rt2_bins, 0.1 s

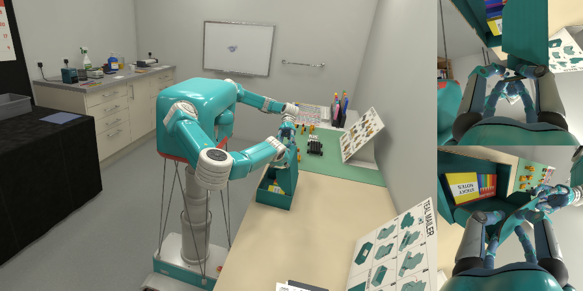R 405 -70 995, 10 82 -56, 58 41 71, 28, tips 0 -21 123, 21 0 123, 0 20 123, -22 0 124. L 405 84 992, 9 -81 -58, 82 39 -42, 31, tips 0 22 124, 20 0 123, 0 -22 124, -20 0 123. Base. Camera 474 -1134 1511, -28 87 -41, 94 33 5

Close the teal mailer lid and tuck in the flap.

0 127 128 126 126 119 134 199 128 128 128 128 128 128 128 128 128 128 128 128 128 128 127 128 119 122 206 128 128 128 128 128 128 128 128 128 128 128 128 128 128 128
